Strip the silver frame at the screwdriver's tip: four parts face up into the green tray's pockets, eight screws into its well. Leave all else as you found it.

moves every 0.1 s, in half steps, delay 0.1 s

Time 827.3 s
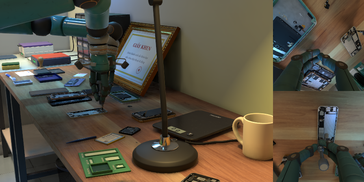C514 R467583556500600500435500576003t500490645i512509646m488513645e468496487 L466587595481595477466472410000t500506645i512496646m488497646e405526628

R502506498500438500500
R500506498500476500500
hold
hold
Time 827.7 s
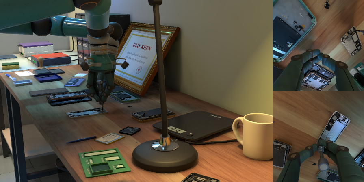C514 R467583556500600500416500554003t500490645i512509646m488513645e468496486 L466587595481595477466472410000t500506645i512496646m488497646e405526628

hold
hold
hold
hold
hold
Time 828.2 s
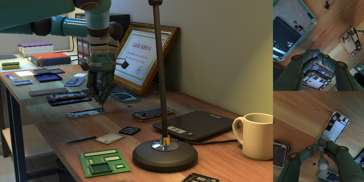C514 R467583556500600500416500554003t500490645i512509646m488513645e468496486 L466587595481595477466472410000t500506645i512496646m488497646e405526628

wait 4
R500500500
R500496500
R500496500
Rt500515493i500493497m500482492
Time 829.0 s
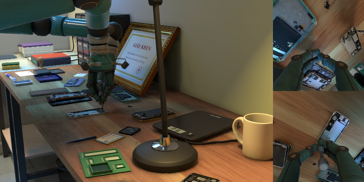C514 R467583555500600500416500555003t500490645i512509646m488513645e468496486 L466587595481595477467472410000t500506645i512496646m488497646e405526629

Rt500514494i500494498m500483493
hold
R500502500
hold
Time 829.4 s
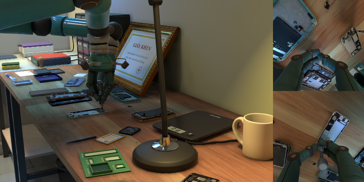C514 R467583555500600500416500555004t500490645i512509646m488513646e468496486 L466587595481595477466472410000t500506645i512496646m488497646e405526629

R500504500
R500504500
R500504500
R500506500t500516492i500493497m500482492
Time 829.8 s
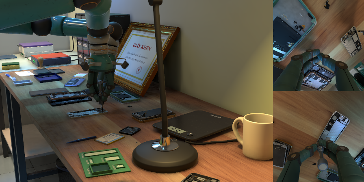C514 R467583556500600500416500555004t500490645i512509646m488513646e468496486 L466587595481595477466472410000t500506645i512496646m488497646e405526629

Rt500518491i500491496m500481491
Rt500520489i500490495m500479490
Rt500521489i500489495m500478489
hold
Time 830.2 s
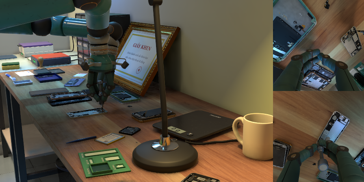C514 R467583556500600500416500555003t500490645i512509646m488513646e468496486 L466587595481595477467472410000t500506645i512496646m488497646e405526628

hold
hold
hold
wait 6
R500504498
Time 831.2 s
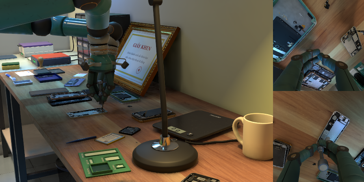C514 R467583556500600500416500555003t500490645i512509646m488512645e468496486 L466587595481595477466472410000t500506645i512496646m488497646e405526628

R500500498
R500496498
R500496500t500518491i500491497m500480491
Rt500514494i500495498m500483493
